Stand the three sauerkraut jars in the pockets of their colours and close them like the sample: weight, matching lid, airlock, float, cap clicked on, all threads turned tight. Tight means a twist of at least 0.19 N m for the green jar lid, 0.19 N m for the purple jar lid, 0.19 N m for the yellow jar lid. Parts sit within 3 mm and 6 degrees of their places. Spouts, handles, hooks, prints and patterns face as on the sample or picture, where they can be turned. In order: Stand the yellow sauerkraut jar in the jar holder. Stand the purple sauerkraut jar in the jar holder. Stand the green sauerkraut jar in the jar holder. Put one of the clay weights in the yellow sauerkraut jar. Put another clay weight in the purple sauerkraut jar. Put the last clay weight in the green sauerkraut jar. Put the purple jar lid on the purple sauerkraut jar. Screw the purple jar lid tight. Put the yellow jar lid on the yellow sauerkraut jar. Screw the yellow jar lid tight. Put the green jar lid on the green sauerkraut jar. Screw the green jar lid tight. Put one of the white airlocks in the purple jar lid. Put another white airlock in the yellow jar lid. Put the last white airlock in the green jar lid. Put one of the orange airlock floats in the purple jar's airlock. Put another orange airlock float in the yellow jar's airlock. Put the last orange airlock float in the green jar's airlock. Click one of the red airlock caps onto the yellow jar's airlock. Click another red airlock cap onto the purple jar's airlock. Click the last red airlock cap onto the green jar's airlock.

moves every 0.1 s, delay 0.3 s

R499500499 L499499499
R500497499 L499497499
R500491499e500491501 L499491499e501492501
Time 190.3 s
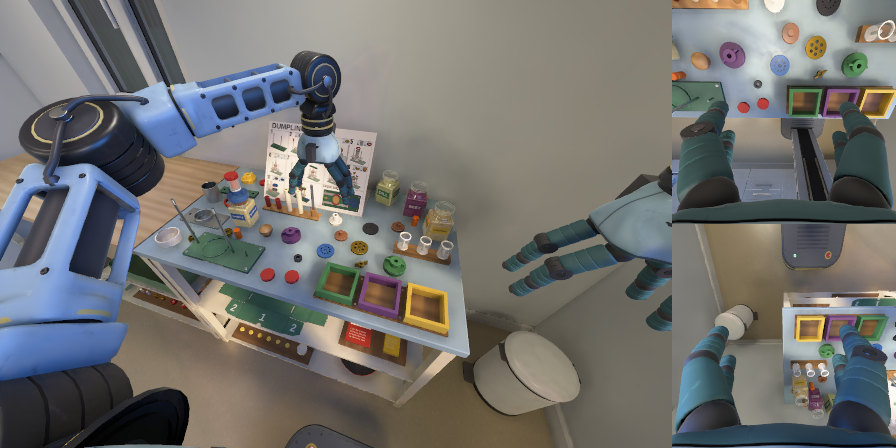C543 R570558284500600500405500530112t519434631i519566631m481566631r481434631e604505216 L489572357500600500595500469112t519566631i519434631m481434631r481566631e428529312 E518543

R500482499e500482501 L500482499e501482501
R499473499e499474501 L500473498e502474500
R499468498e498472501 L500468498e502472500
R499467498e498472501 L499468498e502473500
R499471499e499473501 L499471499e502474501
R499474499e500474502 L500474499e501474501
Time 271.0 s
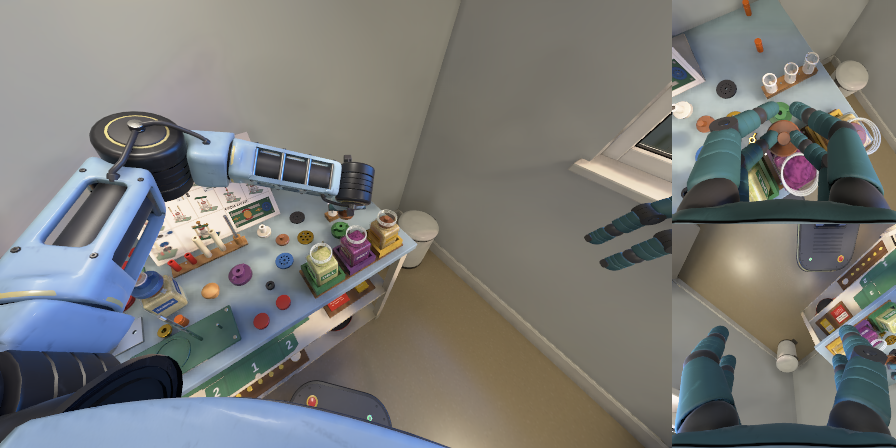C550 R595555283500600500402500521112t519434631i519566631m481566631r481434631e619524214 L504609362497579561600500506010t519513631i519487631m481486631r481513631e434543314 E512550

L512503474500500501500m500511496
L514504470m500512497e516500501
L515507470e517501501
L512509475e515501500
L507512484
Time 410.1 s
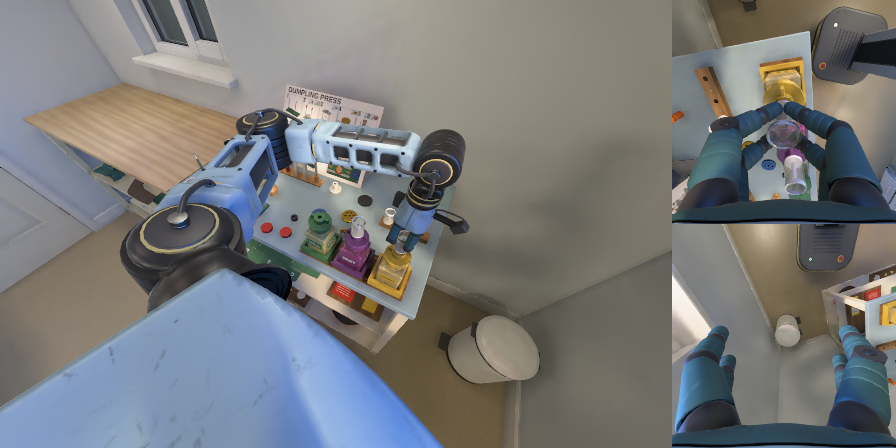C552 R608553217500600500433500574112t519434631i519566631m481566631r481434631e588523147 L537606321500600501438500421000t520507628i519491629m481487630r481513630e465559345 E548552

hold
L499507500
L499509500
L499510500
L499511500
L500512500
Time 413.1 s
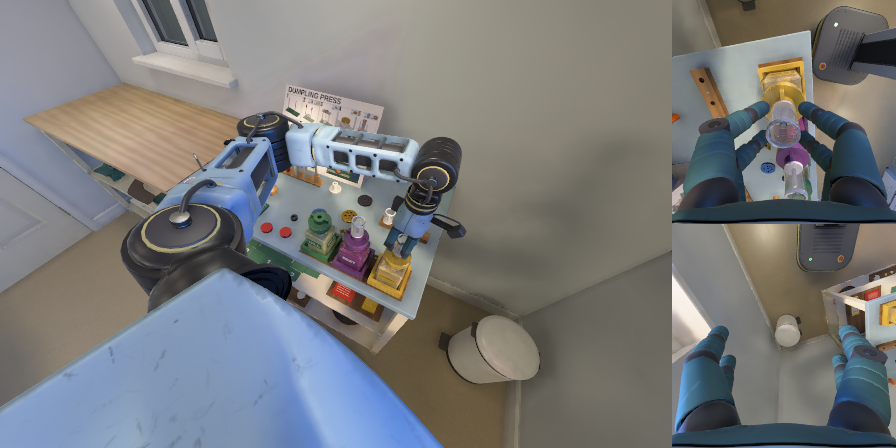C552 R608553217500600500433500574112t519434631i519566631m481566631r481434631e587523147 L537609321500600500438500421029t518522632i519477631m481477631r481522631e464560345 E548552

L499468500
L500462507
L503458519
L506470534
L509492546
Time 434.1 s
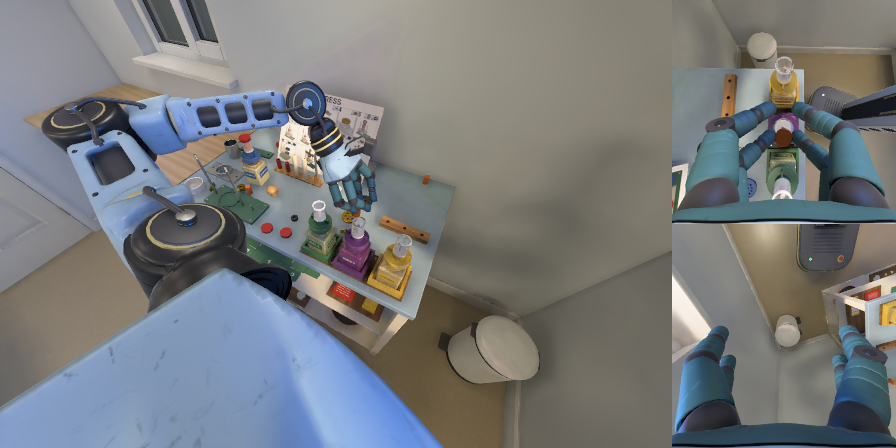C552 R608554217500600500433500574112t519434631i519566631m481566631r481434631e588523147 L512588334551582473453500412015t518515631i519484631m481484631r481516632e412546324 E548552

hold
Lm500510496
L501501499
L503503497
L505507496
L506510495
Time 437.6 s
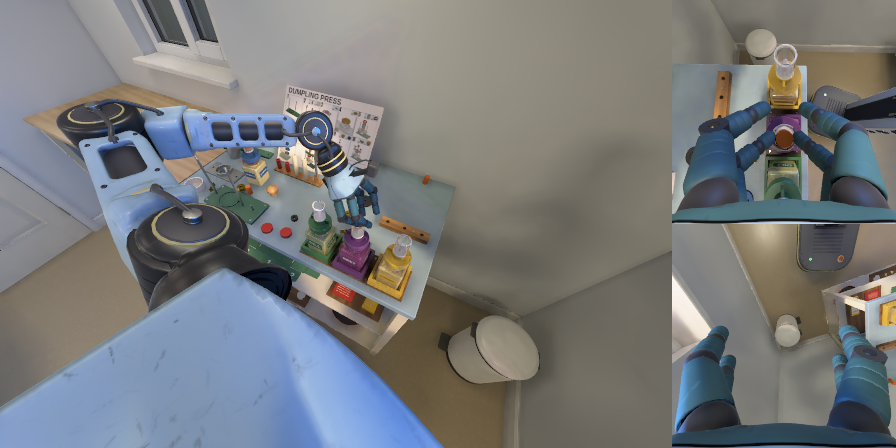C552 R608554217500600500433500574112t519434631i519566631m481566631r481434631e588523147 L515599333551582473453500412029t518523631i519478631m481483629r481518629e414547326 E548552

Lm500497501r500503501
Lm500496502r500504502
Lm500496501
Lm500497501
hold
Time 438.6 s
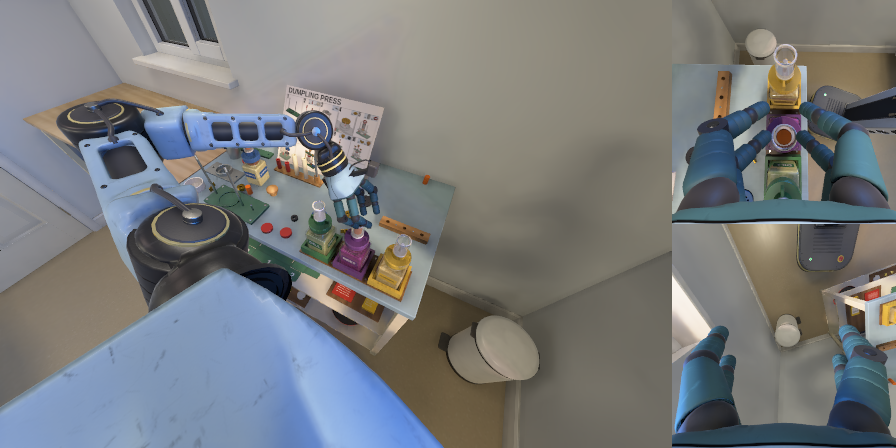C552 R608554217500600500433500574112t519434631i519566631m481566631r481434631e588523147 L515599333551582473453500412030t518523631i519477631m481478631r481523631e414547326 E548552

L499491499
L499483500500498500500
L497477505500493500500
L496478511500488499500
L494485520499482498500
L493493528499479497500
L492503534499477497500
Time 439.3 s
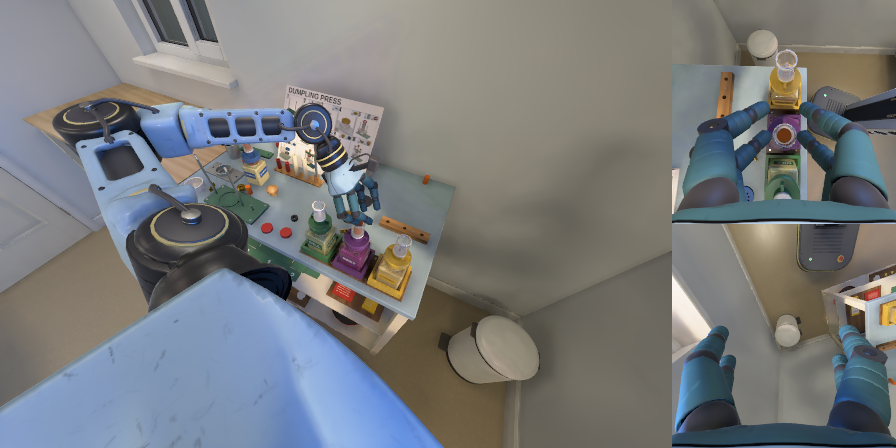C552 R608554217500600500433500574112t519434631i519566631m481566631r481434631e588523147 L514594334552582475457500410030t518523631i519477631m481478631r481523631e413546325 E548552

L491509537500476497500
L490514539500476497500
L490517540501476497500
L490520541501476497500
L490521542501476498500
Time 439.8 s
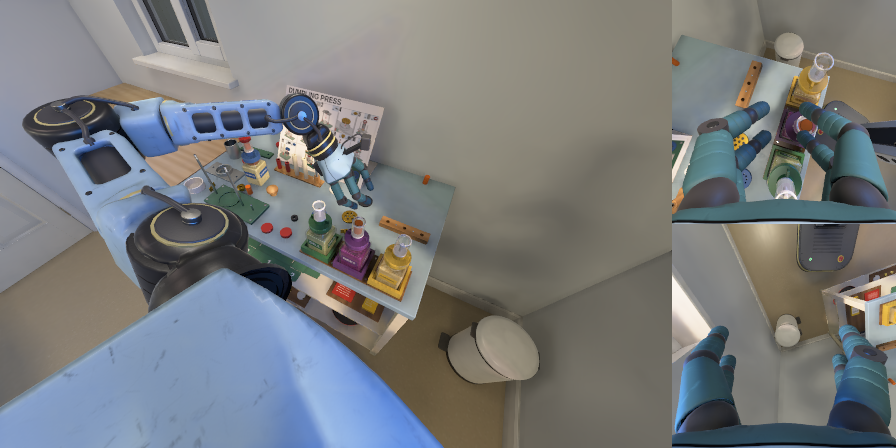C552 R608554217500600500433500574112t519434631i519566631m481566631r481434631e588523147 L512593347560580491486500401030t518523631i519477631m481478631r481523631e409544321 E548552

L490522542501476498500e503504504
L491522542501476498500
L491522541502476497500
L491522541502476497500
L491522541502476497500
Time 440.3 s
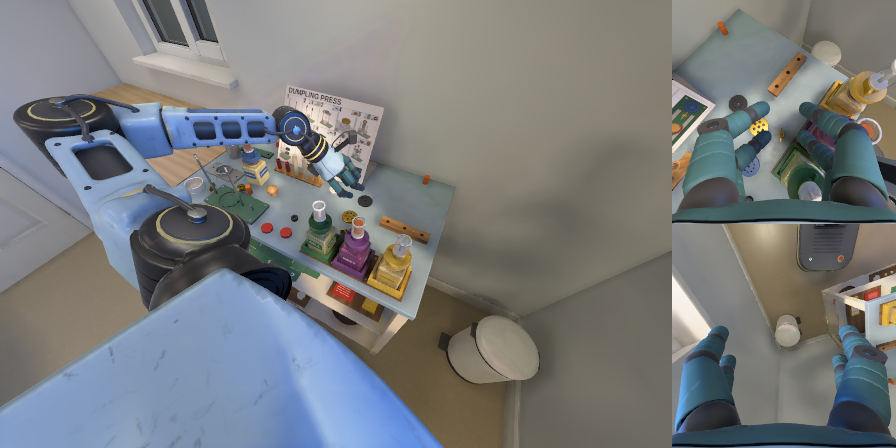C552 R608554217500600500433500574112t519434631i519566631m481566631r481434631e588523147 L508602365562578512520500402030t518523631i519477631m481478631r481523631e410544321 E548552

L491522542502476498500i500499500m500499500
L491522542502476498500
L491522542502476498500
L491522542503475498500
L492522541503476498500
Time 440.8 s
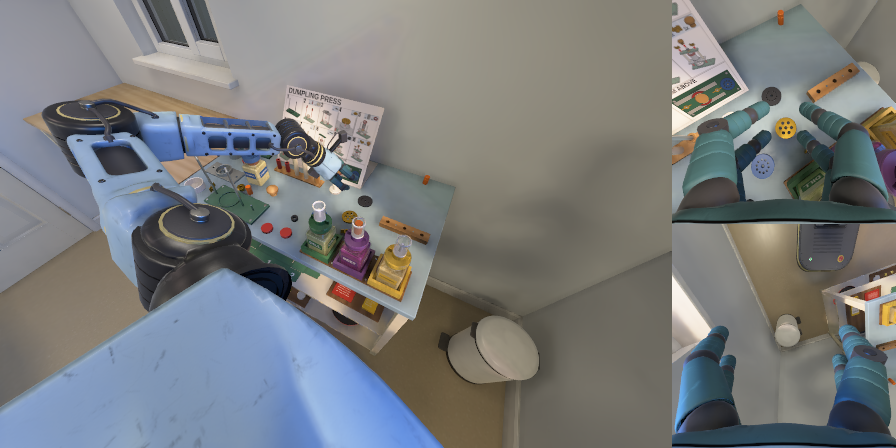C552 R608554217500600500433500574112t519434631i519566631m481566631r481434631e588523147 L505611383557575534552500414030t518523631i519477631m481477631r481523631e413546325 E548552

L492520539503477498500
L493518535503480499500
L495514527502484499500
L497510519502488499500
L498505511
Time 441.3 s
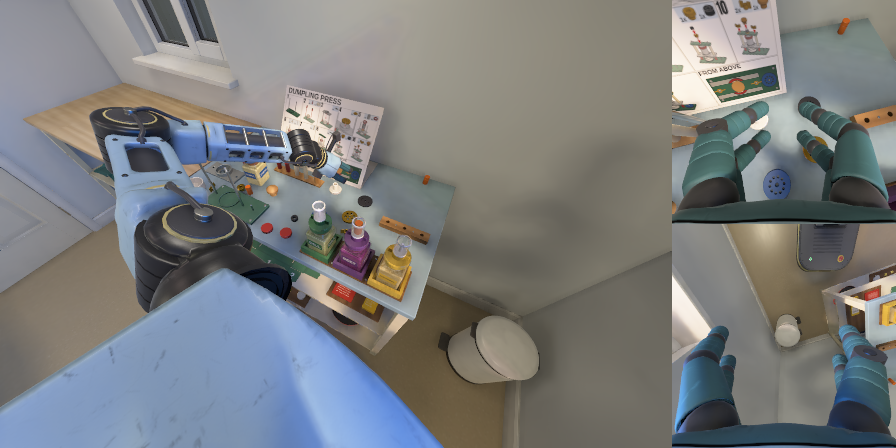C552 R608554217500600500433500574112t519434631i519566631m481566631r481434631e588523147 L501621401544572553577500436031t518523631i519476631m481477631r481523631e420552331 E548552

L498502505501496500500
hold
hold
hold
B500500499
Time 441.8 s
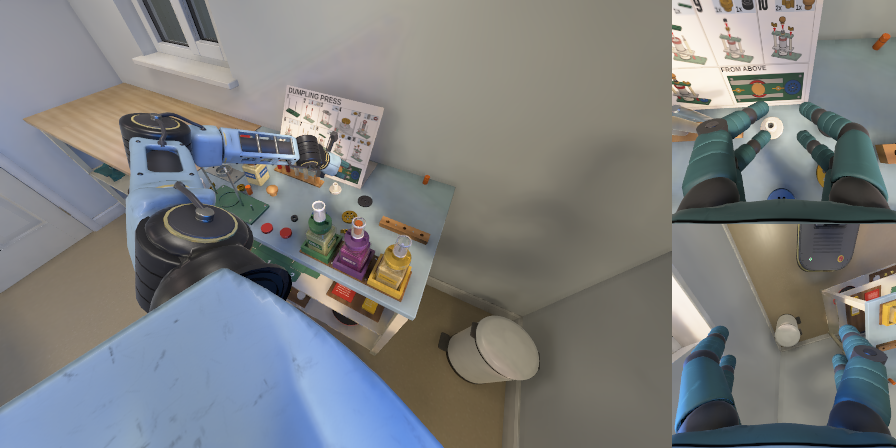C552 R608554217500600500433500574112t519434631i519566631m481566631r481434631e588523147 L499624408538571560585500447031t518523631i519476631m481477631r481523631e422554333 E548552

B501501492
B503503478
B505504461
B507506447
B508507437
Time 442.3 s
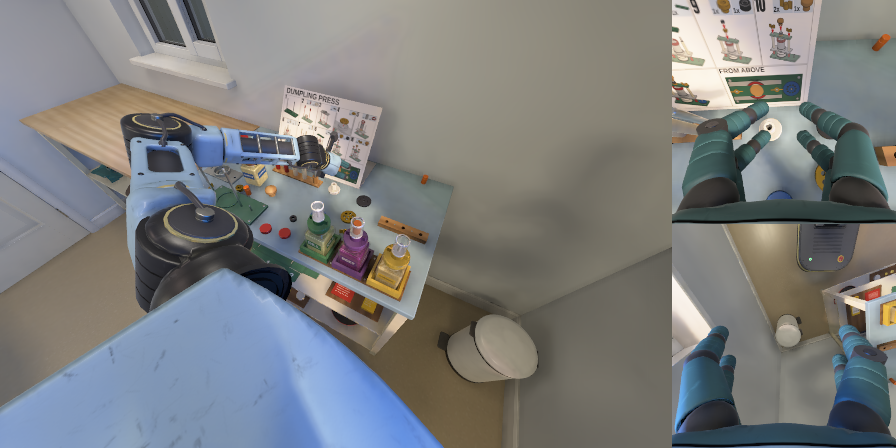C552 R608554217500600500433500574112t519434631i519566631m481566631r481434631e589523147 L500624408537571560585500447031t518523631i519476631m481477631r481523631e422554333 E548552

B509508431
B509508428
B509508429
B509507435
B508506444
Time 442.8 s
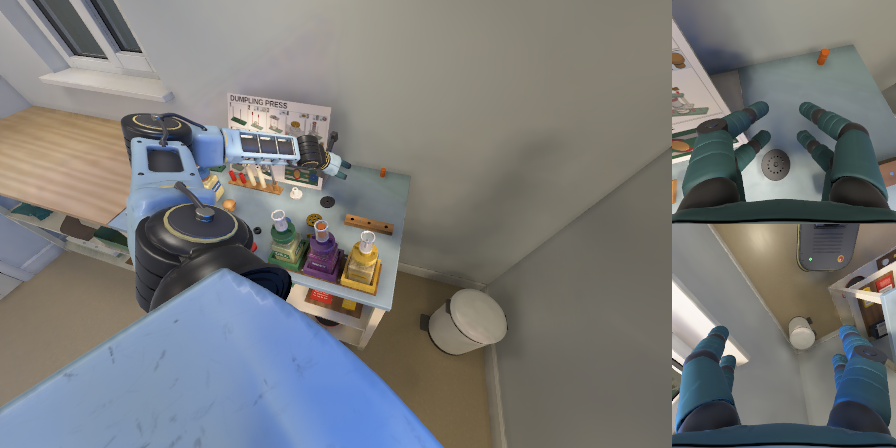C552 R608554217500600500433500574112t519434631i519566631m481566631r481434631e588523147 L500624408537571560585500447031t518523631i519476631m481477631r481523631e423554333 E548552

B506504457
B503503472
B501501488
hold
hold
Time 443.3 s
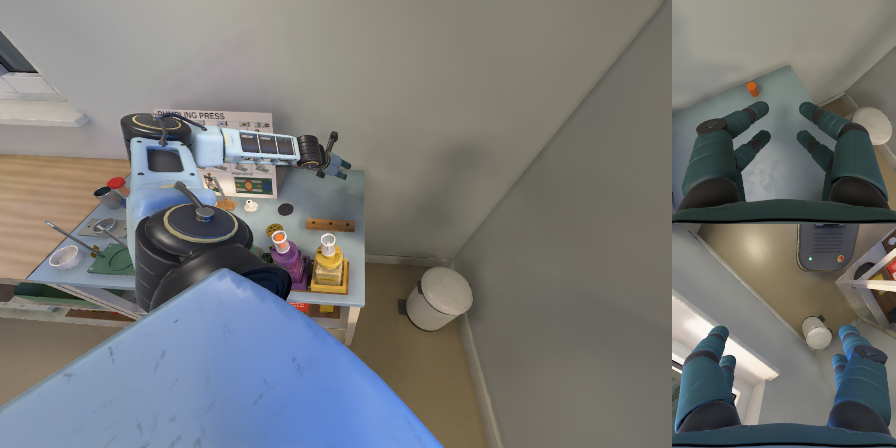C552 R608554217500600500433500574112t519434631i519566631m481566631r481434631e588523147 L499624408537571560585500447031t518523631i519476631m481477631r481523631e421554332 E548552

hold
L501500499
hold
hold
hold
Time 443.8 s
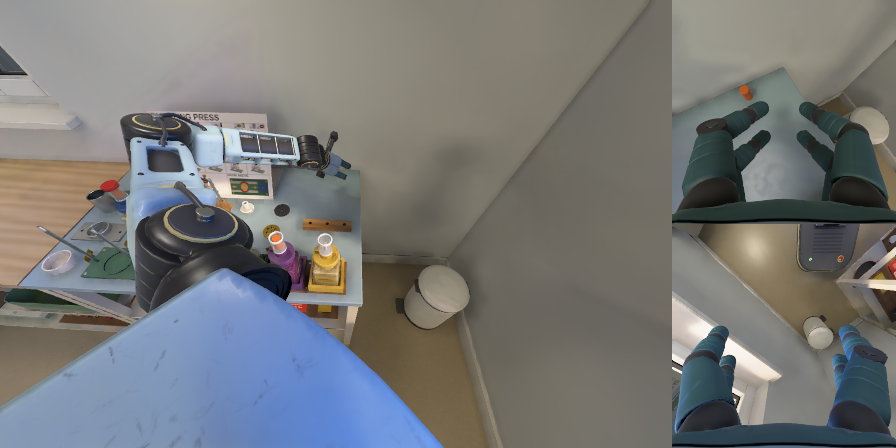C552 R608554217500600500433500574112t519434631i519566631m481566631r481434631e588523147 L500624408537571560585500447031t518523631i519476631m481477631r481523631e423554333 E548552

E502500
E519500
E549499
E581498
E602497
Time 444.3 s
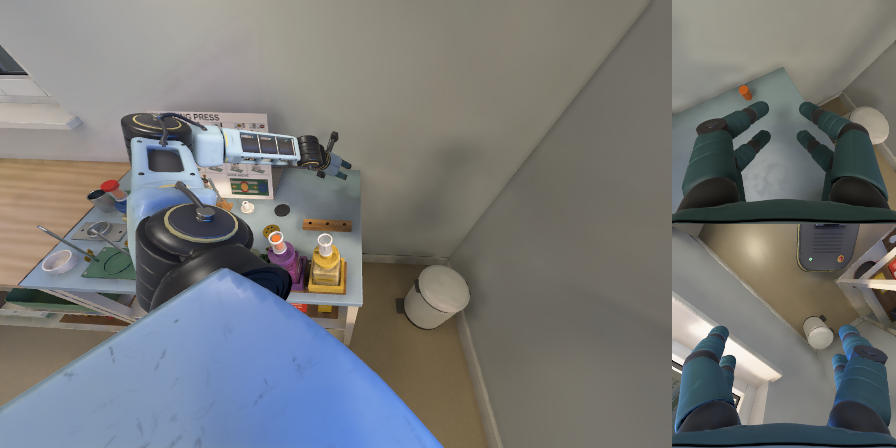C552 R608554216500600500433500574112t519434631i519566631m481566631r481434631e587523146 L500624408537571560585500447031t518523631i519476631m481477631r481523631e423554334 E548552

E603497
E583497
hold
hold
hold
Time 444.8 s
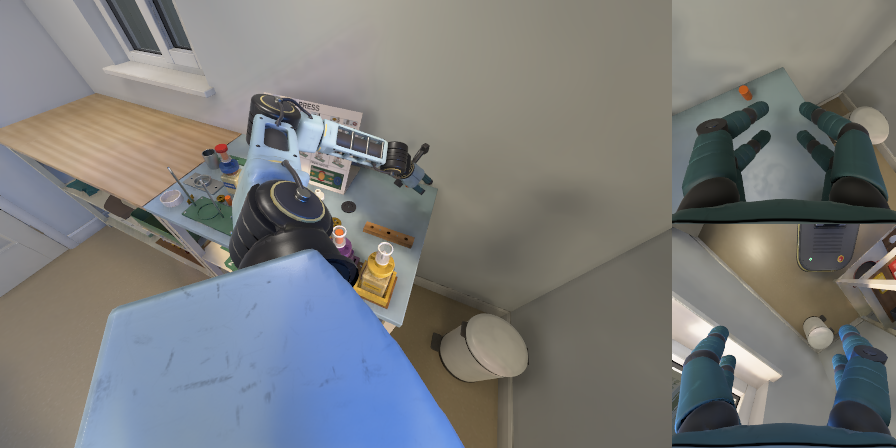C551 R590554168500600500474500597112t519434631i519566631m481566631r481434631e540523115 L581624387560571536551500414031t518523631i519476631m481477631r481523631e478555356 E575551

hold
hold
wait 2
L501501504500498500500
L503503509500495499500
L505505516501490499500
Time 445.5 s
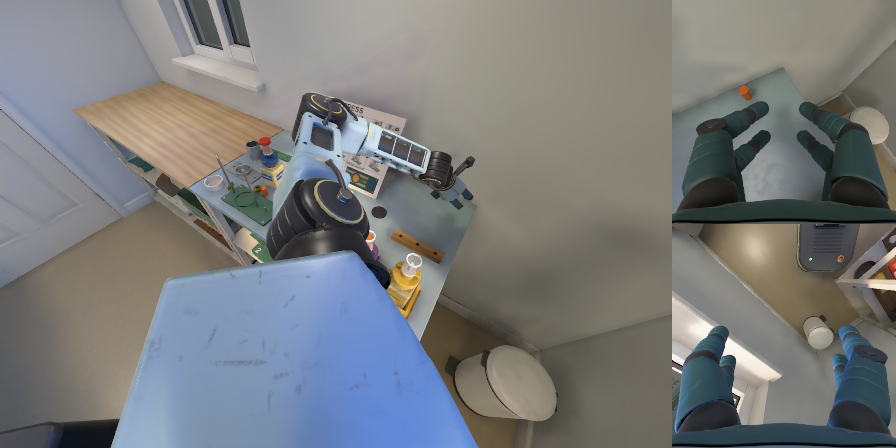C551 R584554160500600500482500598112t519434631i519566631m481566631r481434631e530524112 L594624380563571531544500410031t518523631i519476631m481477631r481523631e489555357 E580551

L508507521501487499500
L510510527501483498500
L512511532502481498500
L512512535502479498500
L513512535502479498500
